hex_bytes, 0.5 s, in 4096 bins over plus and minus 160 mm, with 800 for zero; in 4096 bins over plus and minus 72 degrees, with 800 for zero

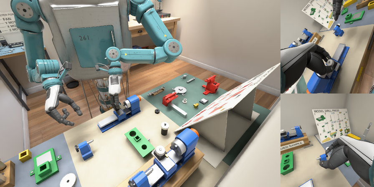R -254 360 334, 63 76 -14, -22 0 -97, 20, tips 16 23 125, 15 72 125, 7 44 74. L -129 419 477, 0 100 -1, -15 1 99, 24, tips 15 -29 124, 24 -67 125, 6 -68 125. Base. Camera 503, -2 61 80, 100 3 0

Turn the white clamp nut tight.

800800800800800800CA08008008008008008008008008008098038007F88076AFF9980C7777E67F48397F47F78467E8800800800
